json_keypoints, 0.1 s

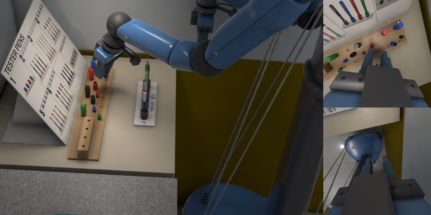R 233 -236 1006, 1 0 -100, 0 -100 0, 30. L 553 -136 941, 28 -19 -94, -56 -83 1, 24. Base. Camera 358 1171 1943, 0 -75 -66, -100 -4 5
{"right": {"points": [231.2, -235.6, 1126.4, 232.8, -211.1, 1006.3, 232.9, -260.7, 1006.4]}, "left": {"points": [519.8, -112.6, 1054.2, 540.6, -154.1, 941.4, 565.3, -117.9, 941.1]}, "base": [0.0, 0.0, 0.000]}

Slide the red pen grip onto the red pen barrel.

{"right": {"points": [231.0, -235.8, 1126.3, 232.6, -211.2, 1006.3, 232.7, -260.7, 1006.4]}, "left": {"points": [537.3, -112.2, 1038.3, 562.0, -152.0, 925.7, 584.1, -114.2, 925.7]}, "base": [-0.1, 0.0, 0.000]}
